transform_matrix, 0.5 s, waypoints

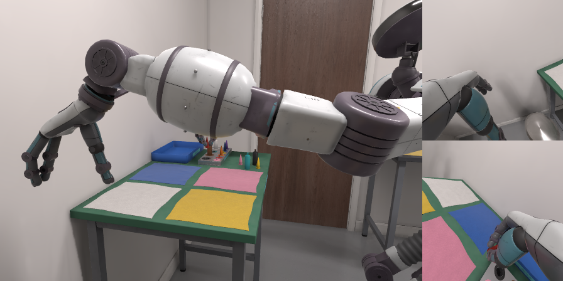R 873 -158 128, 0 1 -100, 94 34 0, 5, tips 21 44 153, 30 69 154, 6 70 154. L 954 610 216, 0 0 -100, -98 -20 0, 119, tips 21 13 152, 30 -130 154, 6 -130 154. Base. Camera 535 1078 413, 25 -95 -21, -97 -25 0
right matrix: -0.344 0.939 -0.001 0.873 0.939 0.344 0.006 -0.158 0.006 0.001 -1.000 0.128; gripper: 0.005; thumb: 0.021 0.044 0.153; index: 0.030 0.069 0.154; middle: 0.006 0.070 0.154
left matrix: 0.199 -0.980 -0.003 0.954 -0.980 -0.199 0.000 0.610 -0.001 0.003 -1.000 0.216; gripper: 0.119; thumb: 0.021 0.013 0.152; index: 0.030 -0.130 0.154; middle: 0.006 -0.130 0.154
base: 0.000 0.000 0.000

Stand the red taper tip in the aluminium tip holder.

right matrix: -0.319 0.948 -0.003 0.844 0.948 0.319 0.012 -0.269 0.012 0.001 -1.000 0.119; gripper: 0.000; thumb: 0.022 0.049 0.151; index: 0.030 0.066 0.153; middle: 0.006 0.067 0.153
left matrix: 0.199 -0.980 -0.003 0.954 -0.980 -0.199 0.001 0.610 -0.002 0.003 -1.000 0.216
